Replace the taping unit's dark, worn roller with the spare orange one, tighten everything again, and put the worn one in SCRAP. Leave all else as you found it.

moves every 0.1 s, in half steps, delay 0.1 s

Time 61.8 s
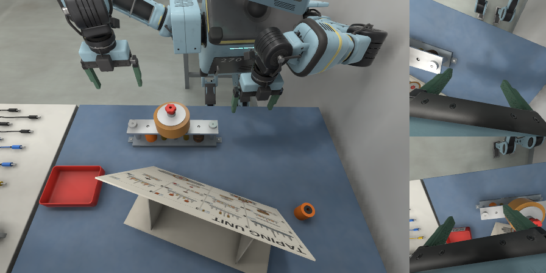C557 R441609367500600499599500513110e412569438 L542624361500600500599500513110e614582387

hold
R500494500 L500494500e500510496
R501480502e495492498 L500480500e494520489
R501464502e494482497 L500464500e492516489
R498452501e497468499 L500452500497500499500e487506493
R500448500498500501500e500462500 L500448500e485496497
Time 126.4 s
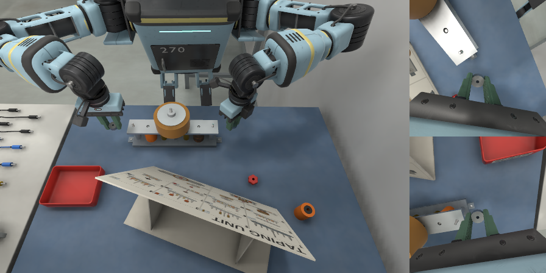C557 R431636347500600500400500503025e362586380 L530637352500600500578500562025e598571388

R452558488498580500500 L548556500500576500500e534538520
R460564490500566500500 L534566500500552500500e522540510
R474564492500542500500 L520568500500530500500e510530500
R486560496500522502500 L510562500500516498500
R494544500498510502500 L502544500
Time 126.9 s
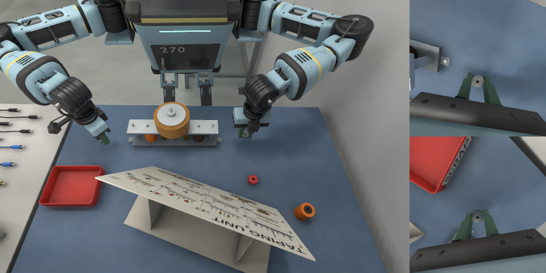C557 R419652343500600500424500565025e355593387 L541653352500600500600500506025e606580392

R500528500 L500528500
R500516500 L500516500
R500510500 L500510500
hold
R500504500502500498521 L500504500500500500521
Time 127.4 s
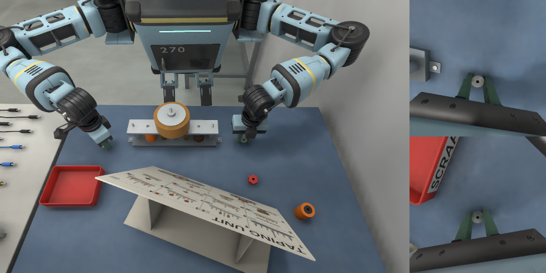C557 R419659343500600499427500569025e356595387 L542660352500600500600500503025e605584391

hold
L500500500
hold
R500498500
hold
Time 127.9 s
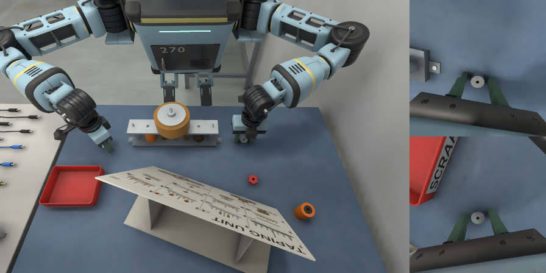C557 R419660343501600500427500569046e355596387 L542660352500600500600500503046e605584391

hold
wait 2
R500484500 L500488500
R502466502 L500476500
R512440504500508500500 L500460500
R528422504500518500524 L498446500
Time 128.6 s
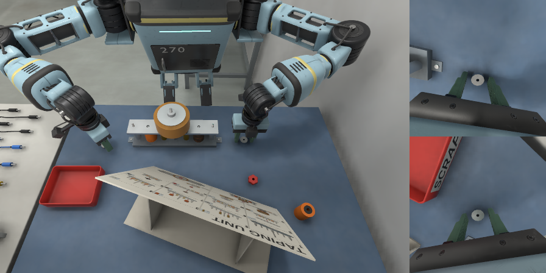C557 R419656343500600500427500568046e355595387 L542658352500600500600500503046e606583391

R552422510500530502500e528464468 L494428502500506500500e498464508
R574434516500544502500e542462454 L488416504500516502524e494456506
R592444518500556500500e554470446 L466418512500540500500
R600454520500560500500e566470442 L444430520500564500500
R598464520500560500500e570468446 L428456522502582500500
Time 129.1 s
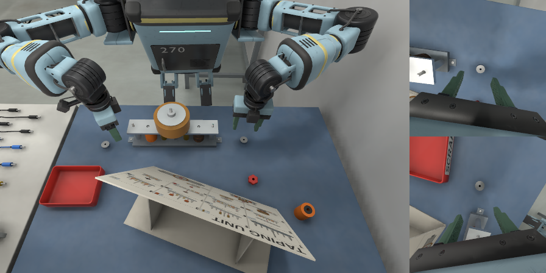C557 R435637347500600500455500589070e364586377 L538638353500600499599500488069e604574392

R588472518500554500500 L420478518502592500500
R566488514500540500500 L416490508500596500500
R542502508500526498500 L414492494500596500500
R518506504500514498500 L414492482500596500500e426502454
R504504502 L420496474500592500500e426502460
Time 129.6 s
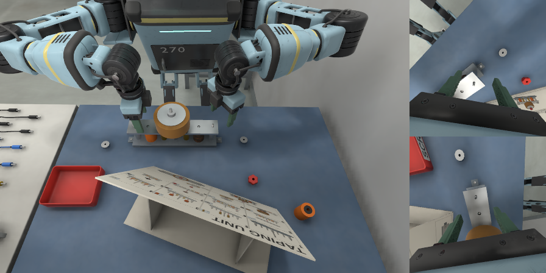C557 R456631351500600500496500600070e380581366 L516631357500600500555500416070e589571381

R500502500 L440506478500568500500
L462514486500542502500
L484512494498520502500
L496506498498506500500
hold
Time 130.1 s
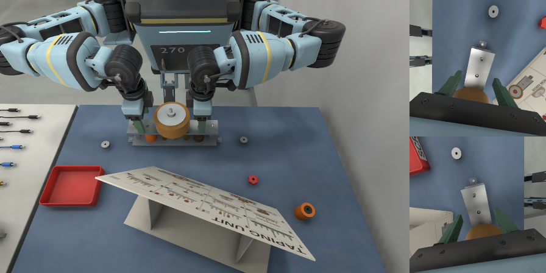C557 R456632351500600500498500600070e381581366 L502632352500600500502500400070e576574374

hold
hold
hold
hold
R500520502 L502520500
R500538502 L502538502
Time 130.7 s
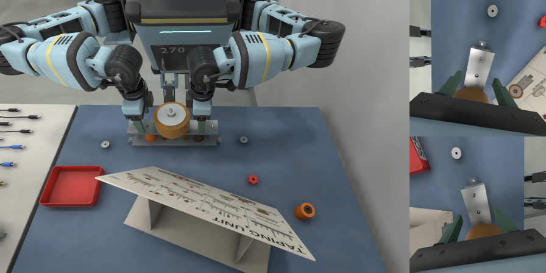C557 R456632351500600500498500600070e381581366 L502633352500600500502500400070e576574374

R500542502 L502542502
R500536500 L500534500
R500522502 L500520500
L500508502
R500500500
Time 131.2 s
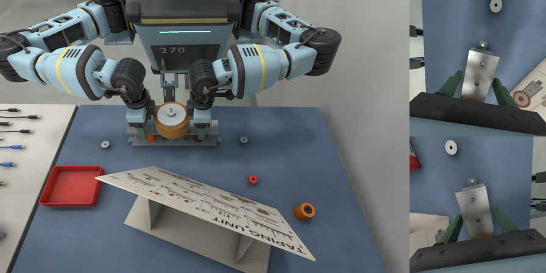C557 R456641351500600500498500600070e380586365 L502641352500600500502500400070e576579373

R500500500500500500460 L500500500500500500460
R500500500500500500460 L500500500500500500460
R500500500500500500460 L500500500500500500460
R500500500500500500460 L500500500500500500490
R500500500500500500490 L500500500500500500490
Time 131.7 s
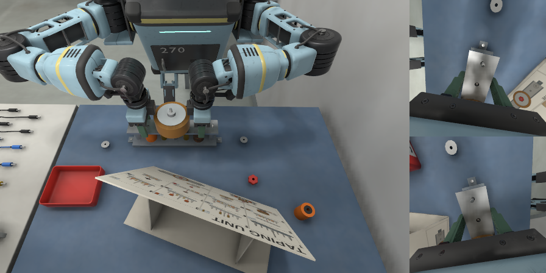C557 R456641351500600500498500600056e380586365 L502642352500600500502500400056e576579373

R500500500500500500490 L500500500500500500490
R500500500500500500490
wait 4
R500486500 L500486500
R500472500e502480502 L500472500e500480506
R500464500e502478502 L500464500
R500468500e502480502 L500468500
R500480500 L500480500
hold
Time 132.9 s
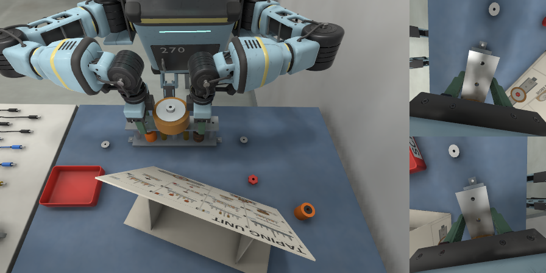C557 R456635352500600500498500600056e381582366 L502636353500600500502500400056e576575374

hold
hold
R502496514500516500500 L498496488500516500500
R502496528500534500500 L498496474500534500500
R506498534500542500500 L494498466500544500500
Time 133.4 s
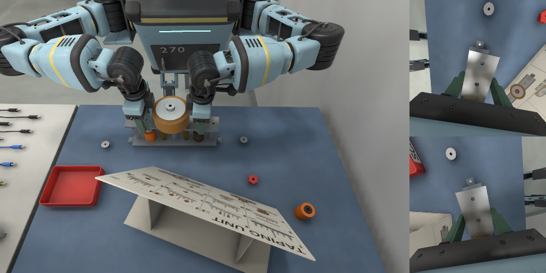C557 R456634353500600500507500600056e380582366 L502635350500600500493500400056e576575374

R508498536500548500500 L490498464500548500500
R512498538500550500500 L486498464500550500500
R516498538500550500500e514484496 L484498464500550500500e474506490
R522498534498550500500 L480498466500550500500e468500490
R522500530498546500500 L478500470500546500500
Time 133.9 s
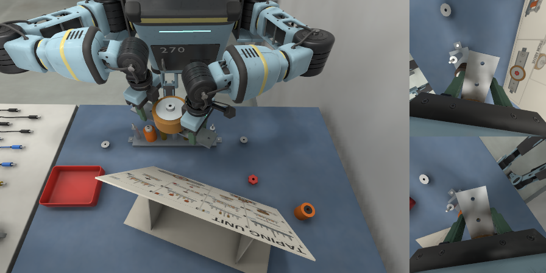C557 R459634364500600501551500586056e382580365 L499635340500600500449500414056e571578371

R514508518498528500500 L484510484500528500500
R506518506500510500500 L494520496500510500500
R502522500 L498524500
R502520500 L498522500
R502512500 L498512502500500498500
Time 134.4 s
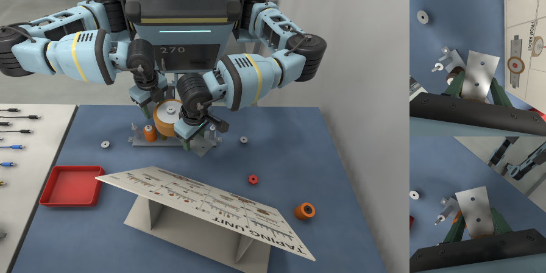C557 R462639367500600501566500576056e385580364 L496639337499600500435500424056e567581370

R502502500498500500514 L500502502500500498514
hold
hold
L500500500
hold
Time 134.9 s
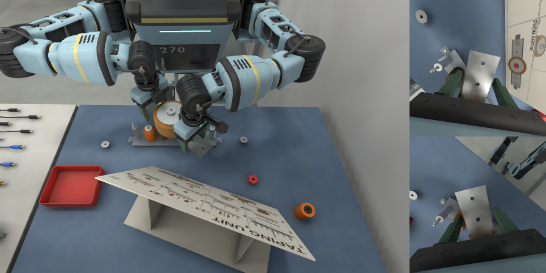C557 R462639367500600500566500575070e385581364 L496640337500600500434500425070e567582369

hold
R500486500 L500486500
R500468500 L504474500500496502479
R504444500500506500500 L530466498504480506500
R512424500500514500468e508454506 L562466496506460510500e560486522
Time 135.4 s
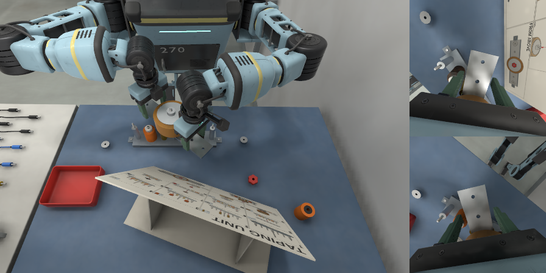C557 R462634367500600500566500575070e385579364 L497636337499600500437500422054e567581370

R534416498498536498500e526442502 L590470492508440514500e588490534
R552422498494560496500e546440498 L606476490508426518500e606500544
R566446498492580496500e562442496 L614478486506420522500e610506558
R572468494490590496500e574446496 L616476484502420522500e606506568
R572480488490594498500e580450498 L614478484500422520500e596508574
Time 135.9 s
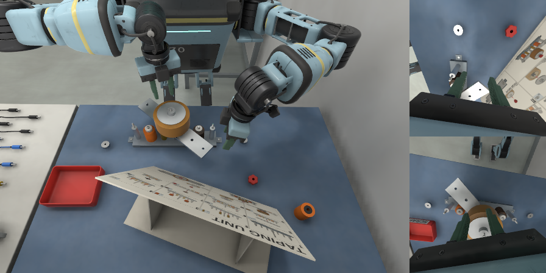C557 R475616366501600495595500532038e395564364 L524629333482598500497500400049e591579380

R568482480488596498500e584454502 L606478484496428520500e582508574
R564482470488596500500e584456508 L584484486496444514500e558506560
R560484464490594502500e586462512 L556490490496462508500e536504540
R554496458490594504500 L526494494498480504500
R550514456490588506500
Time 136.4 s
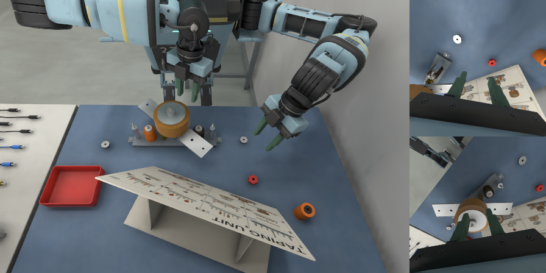C557 R493611359491599488583501444038e418552365 L547624330472595484548500412049e611581397

R538538466492566504500
R524558480496542502500
R512564490498522502500e526524492
R504560496498510500500e516522492
R502552500e506522490
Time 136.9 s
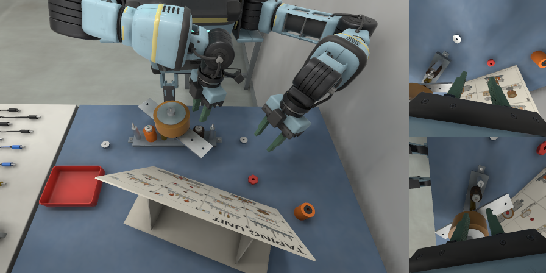C557 R501624352482598490549500413038e435555364 L547624330472595484549500413049e611581398

R500542500e504518492 L500500500
R500524500
R500510500
hold
hold
hold
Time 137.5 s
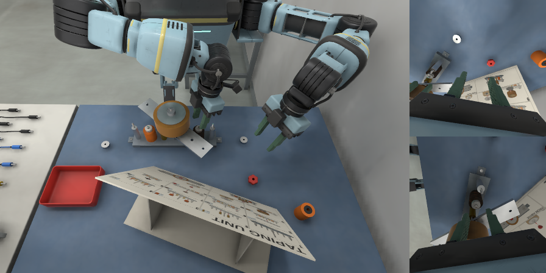C557 R501631352482598490548500412038e436559363 L547624330472595484549500413049e611581398

R500514502
R500528506
R500536504
R500534500
R498532500
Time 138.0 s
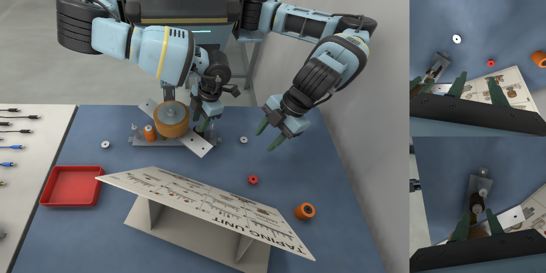C557 R501638353482598490548500413038e437561362 L547624330472595484549500413049e611581398

R500528500
R500516500
hold
hold
R500500500500500500462
hold
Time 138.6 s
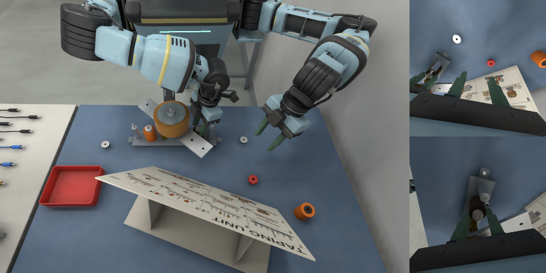C557 R500642353482598490548500412038e437564361 L547624330472595484549500413049e611581398

hold
hold
hold
hold
R500484500
R500468500
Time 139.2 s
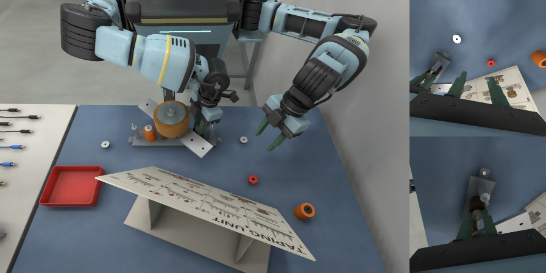C557 R501642353482598490548500413022e437564361 L547624330472595484549500413049e611581398

R500450500e496472510
R500436500e494464514 L498500502
R500426500e492464514 L484502508
R500424500e492468514 L464506516
R492418504e486462518 L436508528
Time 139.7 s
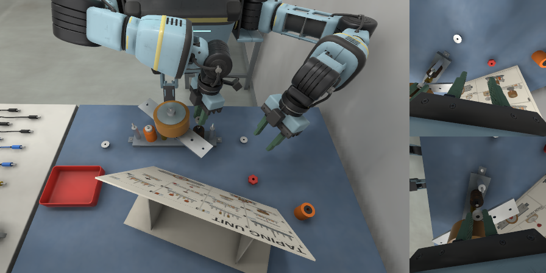C557 R501628353482598490549500413022e435557363 L546624330472595484549500413049e611581398

R480416510e476460518 L416512538
R454430524e452462516 L406512544
R428458536e426468514 L404512544
R408492542e412482510 L402512544
R400514542e404494508 L404512544
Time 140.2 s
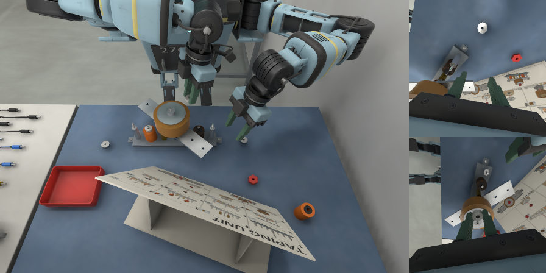C557 R491609358482598489549499413022e424547368 L523627341472595484549500413049e604579391

R394526534e400506508 L410516540
R392528526e396512514 L422516534
R390530514e394522518 L444520526
R394530506502500502500e396528522 L466520516
R408536500e410532522 L484514508
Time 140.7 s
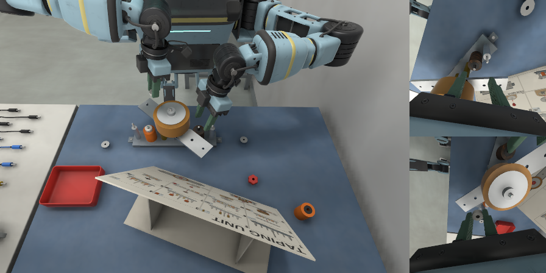C557 R462615366482598489549499413022e395549372 L501632351472595484549500413049e591578381

R424544498
R452544500 L502502500
R476538500
R492522500
hold
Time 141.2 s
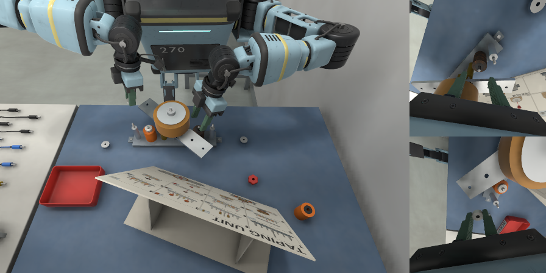C557 R444626366482598490549500413022e379557375 L499634352472595484549500413049e590578380

hold
L500518498
L500538498
L500548498
L500548500
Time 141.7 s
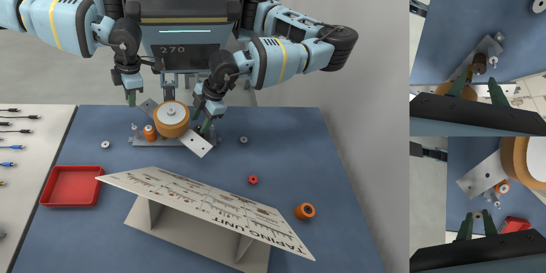C557 R444626366482598490549500413022e379558375 L499638352472595484549500413049e590581379

L500544500
L500538500e500512498
L500522500e498506498
Le502504500
hold
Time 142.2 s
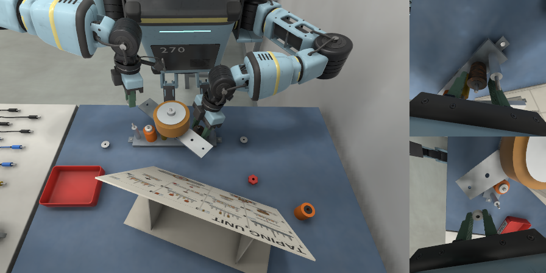C557 R444626366482598490549500413022e379558375 L499648352472595484549500413049e590586378

L500500500500500500460
L500502500500500500460
L500500500500500500460
L500500500500500500490
L500500500500500500490
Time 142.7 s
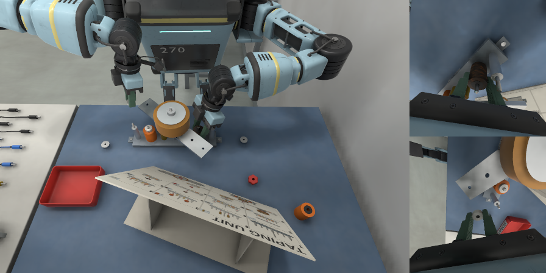C557 R444626366482598490549500413022e379558375 L499648352472595484549500413037e590586378

L500500500500500500490
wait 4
L500474500
L500444500
L500418500e502452508
L504404496
L518414482500496500500
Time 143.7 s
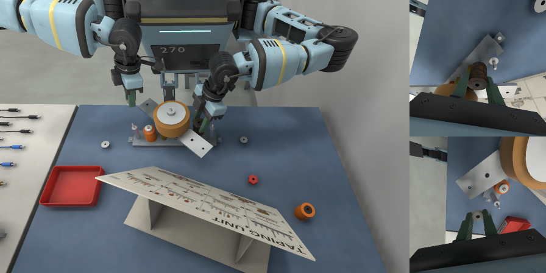C557 R444626366482598490549500413022e379558375 L499635352472595484549500413037e590580379

L540436466500492500500
L560460448500490500500
L572484436500486500500
L572508436500486500500e530510520
L564526444500486500500
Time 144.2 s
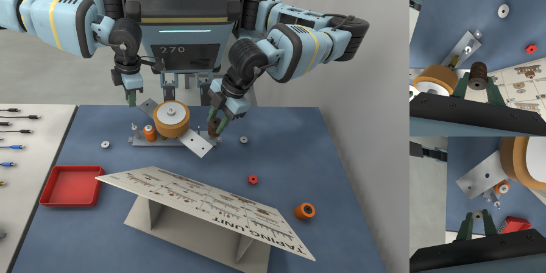C557 R444626366482598490549500413022e379558375 L513623339473595482557501418037e596576384

L548544458498490500500
L532558472498494500500
L518562484500496500500
L508560492
L502560498e498520496
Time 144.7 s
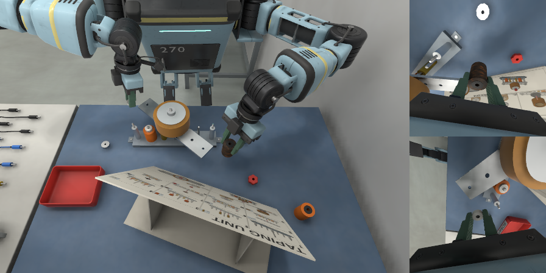C557 R444626366482598490549500413022e379557375 L523637330474595480562501422037e601583387

L500562500
L500556500
L500548500
L500530500
L500514502
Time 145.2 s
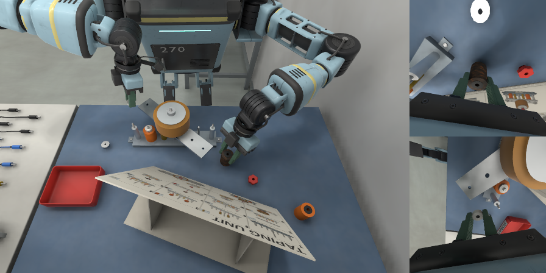C557 R444626366482598490549500413022e379557375 L523652330474595480562501422037e600590386

hold
L500504500500500498525
L500502500
hold
hold
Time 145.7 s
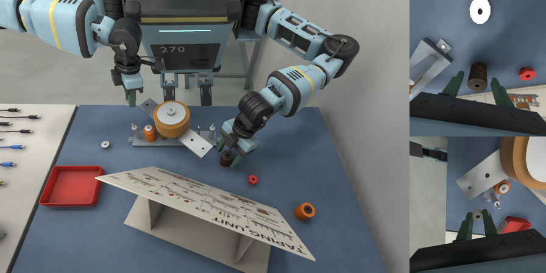C557 R444626366482598490549500413022e379557375 L523653330475595480562500422062e600591386

hold
L500474500
L504450498500498500508
L522440484500488500500
L542446468500476500500e508470510
L564462450500464500500e510474512
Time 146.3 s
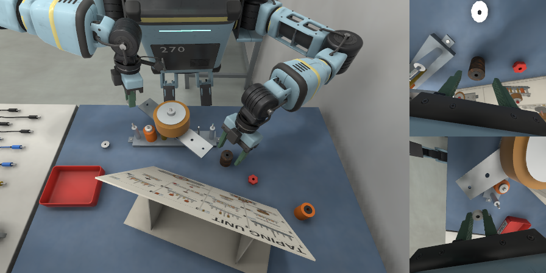C557 R444626366482598490549500413022e379557375 L525644329476595479565500424070e601587387

L582480438500454500500
L590492432500450500500
L592496432500450500500
L592498432500450500500
L592498432498450500500e490496490
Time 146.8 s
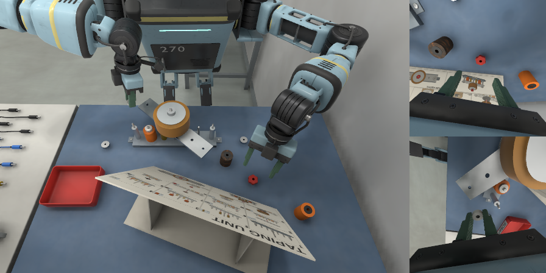C557 R444626366482598490549500413022e379557375 L547638312486595471591500458070e603584389

L592496434498450500500
L590496434500450498500
L584500438500452498500
L574506446498458498500
L554510460498470500500
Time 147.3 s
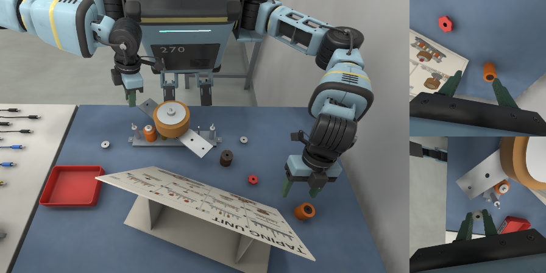C557 R444626366482598489549500413022e379557375 L572638294501595468600500504070e598584384

L532514476500482500500
L514512488500492498500
L504506496
hold
hold
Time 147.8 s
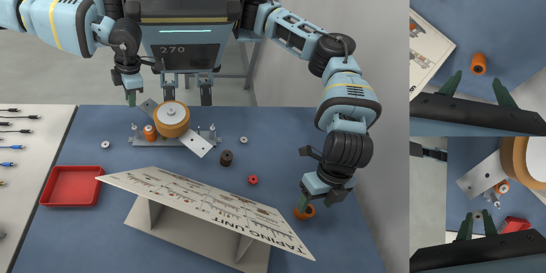C557 R444626366482598490549500413022e379557375 L580640287507595469598500520070e593587381

hold
L500516498500500500492
L498532496
L498542496e496516498
L498542498e498514500
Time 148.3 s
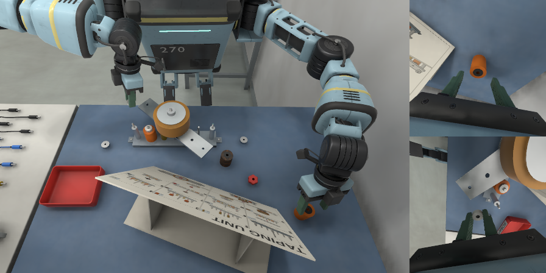C557 R444626366482598490549500413022e379558375 L580645287507595469598500520062e593588380

L500536500e500514502
L500528500e500512502
L500518500
hold
hold
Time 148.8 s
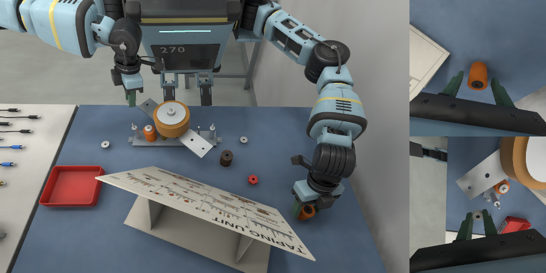C557 R444626366482598490549500413022e379558375 L580653287507595469598500520062e592592380

L500500500498500500460
L502500500498500500460
L502500500500500500460
L500500500502500500460
L498500500500500500490
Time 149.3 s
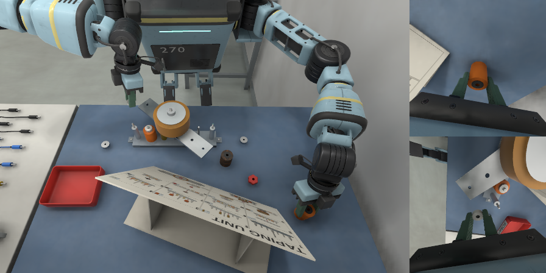C557 R444626366482598490549500413022e379558375 L580653287507595468598500520038e593592380

L498500500500500500490
L500500500500500500490
hold
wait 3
L500494500
L496486504500502500500
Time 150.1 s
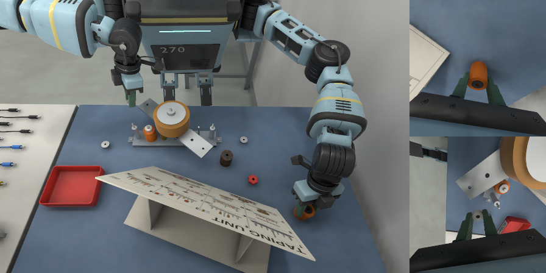C557 R444626366482598490549500413022e379558375 L580653287507595468598500520038e592592380

L476472518500510500500
L452462536500520500500
L430460554500530500500
L414460566500538502500e534474528
L406462574502542502500e526472524
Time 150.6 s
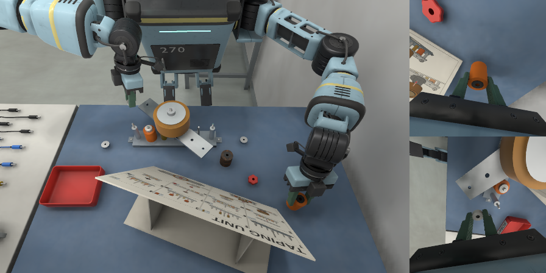C557 R444626366482598490549500413022e379558375 L571645294503594467600499506038e598588384

L404464576502544500500e518478518
L402464574502544500500e510482512
L404464574502542500500e506478508
L404462574500542500500
L404466576502544502500
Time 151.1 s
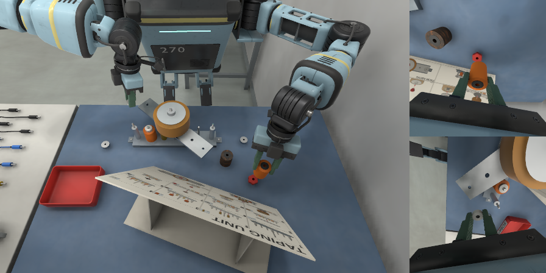C557 R444626366482598490549500413022e379558375 L545635315490594469594499466038e603581389

L404462574502544502500
L404462576500542500500e480476488
L404464576500542500500e474476484
L404464574502542500500e466478478
L412470572502540500500e460480476
